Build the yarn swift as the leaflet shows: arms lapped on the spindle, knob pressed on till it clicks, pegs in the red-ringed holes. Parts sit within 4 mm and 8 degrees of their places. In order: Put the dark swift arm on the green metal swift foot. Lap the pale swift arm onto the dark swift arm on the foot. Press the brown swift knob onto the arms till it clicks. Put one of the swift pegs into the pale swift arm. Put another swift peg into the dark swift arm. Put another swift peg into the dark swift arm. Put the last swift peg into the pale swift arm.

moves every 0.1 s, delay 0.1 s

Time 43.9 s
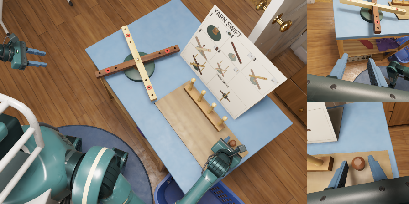C570 R590760297553567552571500429046e508737216 L384731381572567519525501403046e292718323

R502503502
hold
hold
R500500500500500500460
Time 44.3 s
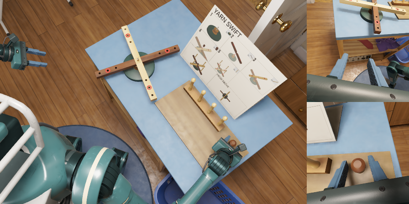C570 R590761298553567552571500429046e508737216 L384731381572567519525501403046e292718323

R500500500500500500460
R500500500500500500460
hold
hold
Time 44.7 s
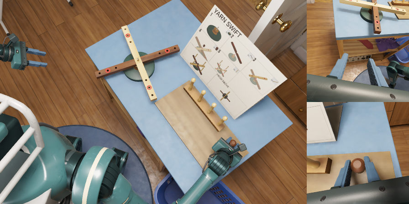C570 R590761298553567552571500429029e508737216 L384731381572567519525501403046e292718323

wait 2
R500498500
R499495499
R497489497
R495484495
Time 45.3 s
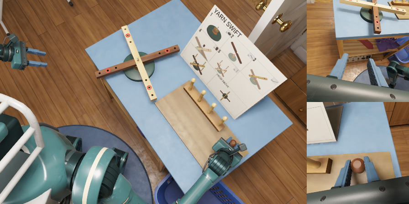C570 R590760298553567552571500429028e508736215 L384731381572567519525501403046e292718323

R492481493
R491481492
R493485493
R495490495
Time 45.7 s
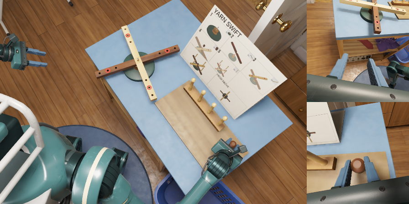C570 R587752295553567552571500429028e507735212 L384731381572567519525501403046e292718323

R497495497
hold
R500500500
hold
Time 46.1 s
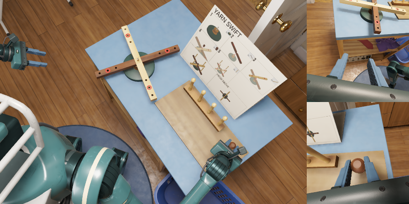C570 R586750294552567552571500429028e507735212 L384731381572567519525501403046e292718323

R500500501
R496500505500499499500
R490500511500497499500
R481499520500494500500
R474498528500491500500
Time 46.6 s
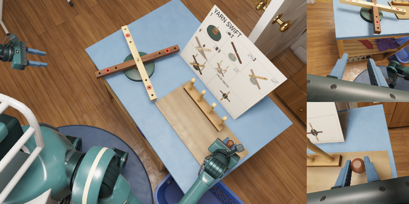C570 R581750298551567555574499433028e507735212 L384731381572567519525501403046e292718323

R467498536500488500500
R462497541500486500500
R459496543500486501500e512496509
R459496543501486501500e514495511
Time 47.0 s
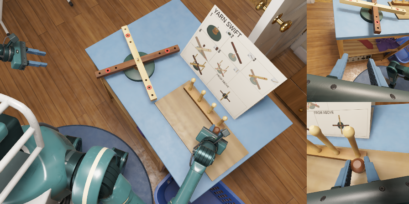C570 R563749316538567564586499449028e510735215 L384731381572567519525501403046e292718323

R459495543501486500500e516495514
R459495543500486500500e518495517
R459494542500486500500e520493521
R459493542501486500500e521491524
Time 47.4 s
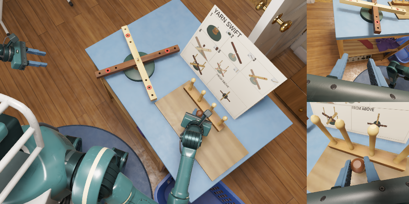C570 R548747332526567569594499465028e518732223 L384731381572567519525501403046e292718323

R459493543501486501500
R459493543500486501500
R459494542500486500500
R458494542501486500500
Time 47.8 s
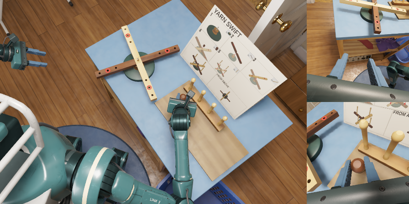C570 R528745351511567573599499487028e527728236 L384731381571567519525501403046e292718323

R458494542501486500500
R459493542501486501500
R459494542500486501500
R457494542500486500500e489516552
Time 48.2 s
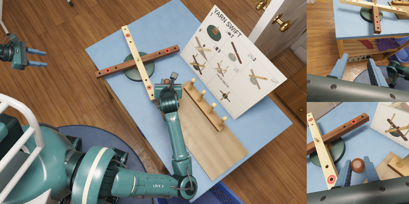C570 R511742368496567574600499507028e528731256 L384731381571567519525501403046e292718323

R457495542501486500500e484515552
R458495541501486500500
R460496539500487501500
R463497536500488500500
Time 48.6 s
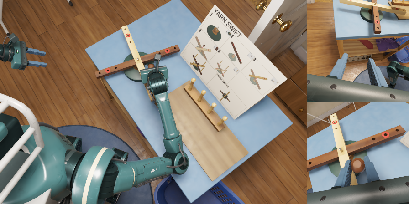C570 R493741385481567571597500526028e521735277 L384731381571567519525501403046e292718323

R469498530501490500500
R476498524501492500500
R484499515500495501500
R492500508500497501500
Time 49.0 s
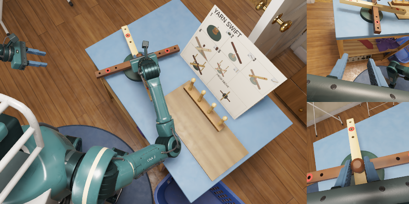C570 R484741394474567569594500535028e515734289 L384731381572567519525501403046e292718323

R497500503
hold
hold
R500500500
hold
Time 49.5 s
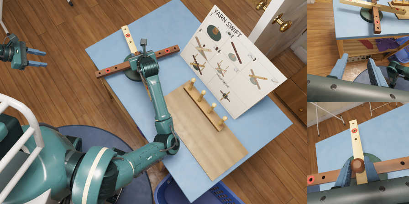C570 R484740394473567569593500536028e515734290 L384731381572567519525501403046e292718323

R500501500
R500502500
R500503500500500499500
R500504500
R499506500
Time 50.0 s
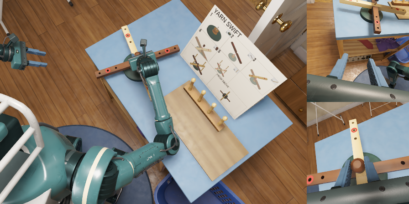C570 R484742394474567569593499536028e515735290 L384731381572567519525501403046e292718323

R499507500
R500507500
R500506500
R500506499
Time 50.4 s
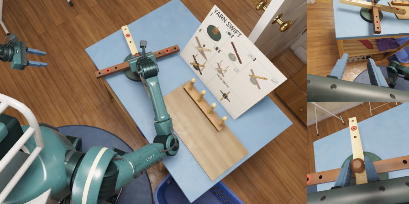C570 R484744394474566570593499536028e514736289 L384731381572567519525501403046e292718323

R500507500
R500507500
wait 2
R500505500
R501503499
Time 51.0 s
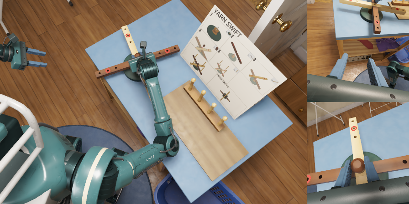C570 R484744394474566570593499536028e514736288 L384731381572567519525501403046e292718323

R501501500
R501497500
R501498501
R500500502
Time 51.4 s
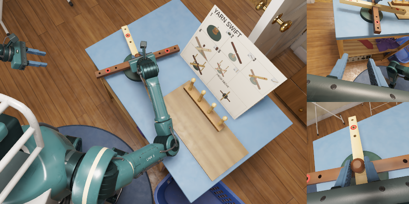C570 R484744394474567569593499536028e514736289 L384731381572567519525501403046e292718323

R499500501
R499500501500500500500
R499500500
R499500499
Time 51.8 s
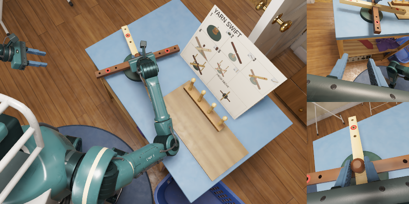C570 R484744394474568569593499536028e514735289 L384731381572567519525501403046e292718323

R500500499
hold
R501502500
R500505500
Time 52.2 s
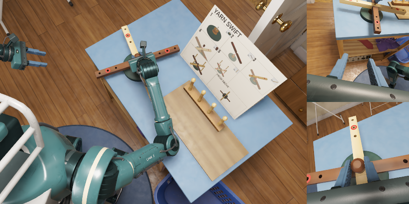C570 R484744394474567569593499536028e514736289 L384731381572567519525501403046e292718323

R500504500
hold
hold
R500504501
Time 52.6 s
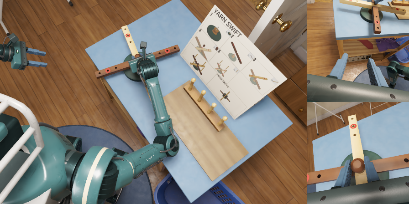C570 R484745394474567569593499536028e514736288 L384731381572567519525501403046e292718323

R500508501
R500510500
R500510500
R500513500
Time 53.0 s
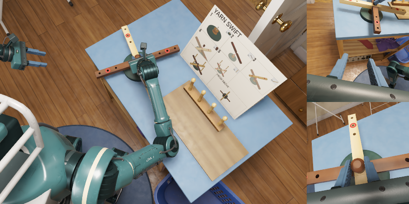C570 R484747394473566570593499536028e514737288 L384731381572567519525501403046e292718323

R500516500
R500517500
R500515500
R500511500
R500507500
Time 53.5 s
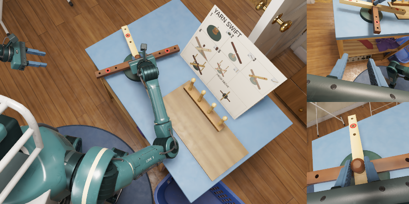C570 R484747394473565571593499536028e514737287 L384731381572567519525501403046e292718323

R500502500
R500498500
R500497500
hold
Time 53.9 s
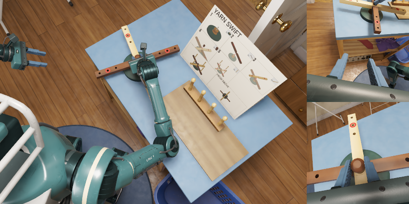C570 R484747394474567569593499536028e514736288 L384732381572567519525501403046e292718323

hold
R500499500
R500500500500500500518
hold
R500502500
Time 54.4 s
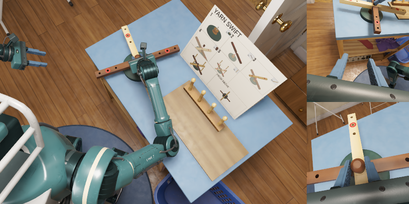C570 R484747394474567569593499536044e514736288 L384731381572567519525501403046e292718323

hold
hold
R500497499
R500492498500501500488
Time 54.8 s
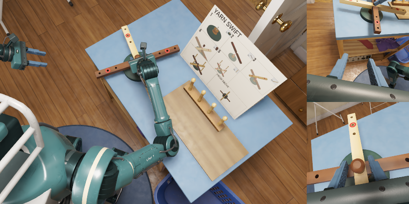C570 R484747394474567569593499536046e514736288 L384731381572567519525501403046e292718323

R501483494500503500500e501499500
R503477488500506500500
R508474478500511500500
R515474469500515500500
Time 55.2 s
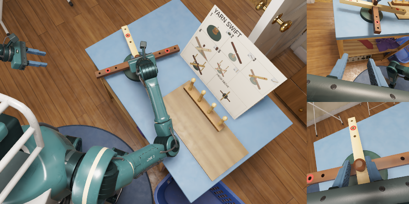C570 R485739390478567571595499530034e516735286 L384731381572567519525501403046e292718323

R524480463500517500500
R531488461500519500500
R537495460500520500500
R541500461499519500500
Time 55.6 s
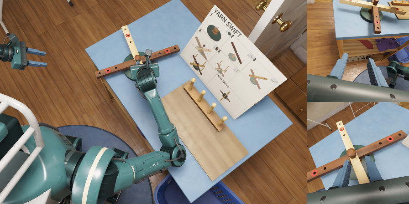C570 R495731375497567574600499505034e523734273 L384731381572567519525501403046e292718323

R545505463499519500500
R546509466499520500500
R547513468500520500500e504496461
R548515471500519500500
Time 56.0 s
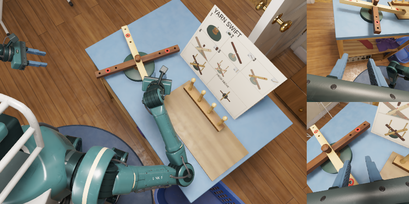C570 R514733360518567572597499477034e527731256 L384731381572567519525501403046e292718323

R549518477499519500500
R547519484499519500500
R539519492499516499500
R529516498500512499500
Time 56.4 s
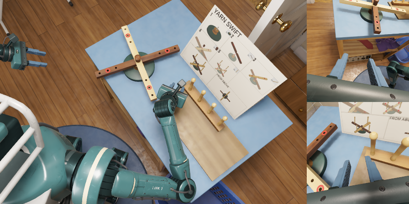C570 R534741352536567565588499452034e527732247 L384731381572567519525501403046e292718323

R518511502500508500500
R509507503500505500500
R504503502
hold
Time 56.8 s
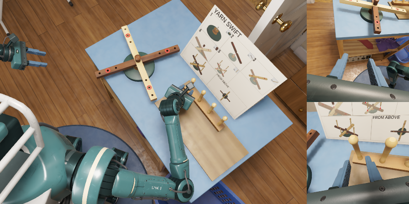C570 R540745352543567561582499443034e525733249 L384731381572567519525501403046e292718323

hold
hold
R502501504
R505504508
R509507513
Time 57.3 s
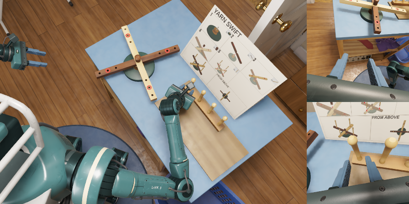C570 R542745354543567561582499443034e525734250 L384731381572567519525501403046e292718323

R512509516
R512508516
R510507514
R507505509
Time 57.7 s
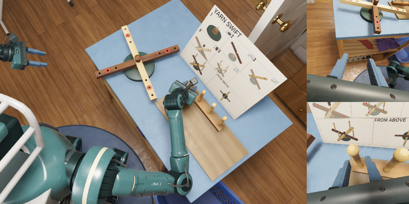C570 R546748360543567560582499442034e525735256 L384731381572567519525501403046e292718323

R504503505
hold
hold
R500500500500500500466
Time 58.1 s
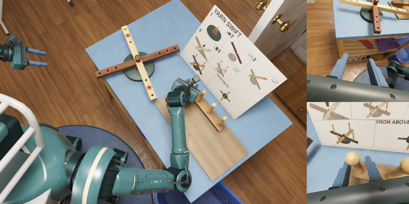C570 R548750362543567561582499443034e524735257 L384731381572567519525501403046e292718323

hold
hold
hold
hold
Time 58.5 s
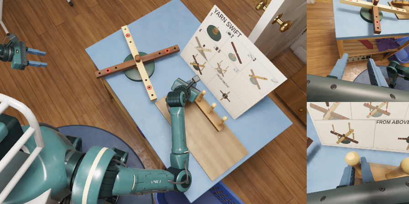C570 R548750362543567561582499443013e524735257 L384731381572567519525501403046e292718323

hold
hold
R500498500
R500495500
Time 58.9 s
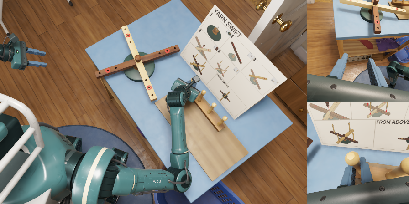C570 R548749362543567560582499443013e524735257 L384731381572567519525501403046e292718323

R500488500
R500483500
R500479500
R500478500
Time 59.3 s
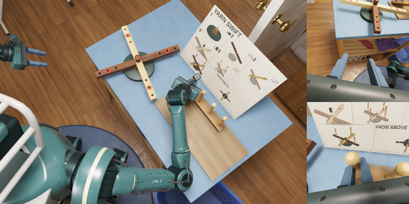C570 R548742362543567561582499442013e526733258 L384731381572567519525501403046e292718323

R500482500
R500487500
hold
hold
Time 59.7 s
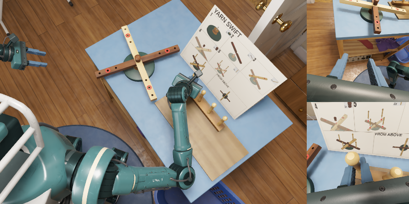C570 R548737362543567560582499442013e527731260 L384731381572567519525501403046e292718323

hold
R495497503500499500500
R490494507500497500500
R482491514500494500500
R474490520500491500500
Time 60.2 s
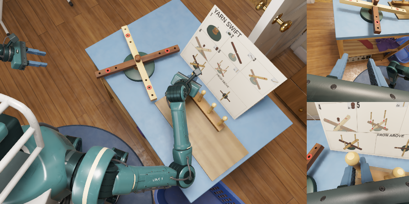C570 R545736364542567562583499445013e527731263 L384731381572567519525501403046e292718323

R465489525500489500500
R459489529500487501500
R457491531501487501500
R457492532501487500500
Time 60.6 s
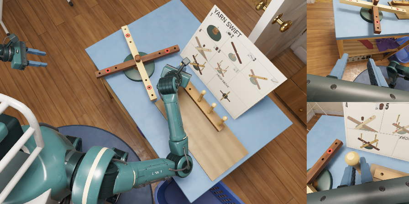C570 R529731375530567567591499460013e524732275 L384731381572567519525501403046e292718323

R457494531500487500500
R456494531500487500500e484502532
R456495531501487500500e482502532
R456495531501487500500
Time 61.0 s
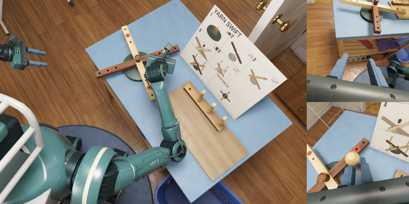C570 R511729388517567572597499477013e517732289 L384731381571567519525501403046e292718323

R457496531500487500500
R456497531500486500500
R455498530500486501500
R456498530500487501500
